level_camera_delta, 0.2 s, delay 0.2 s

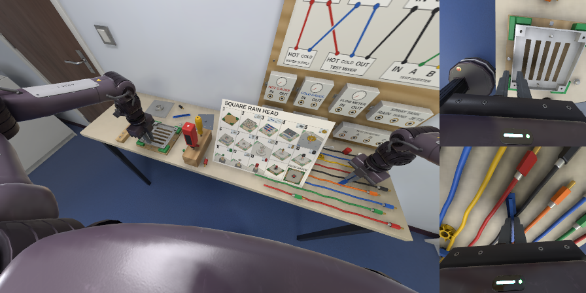R 581 615 265, 0 100 0, 39 0 -92, 5. L -337 553 441, 0 100 0, 33 0 95, 14. Base. Camera 635, 0 81 58, 100 0 0

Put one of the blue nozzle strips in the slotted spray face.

R466456493500512500495 L500500500 B500500500
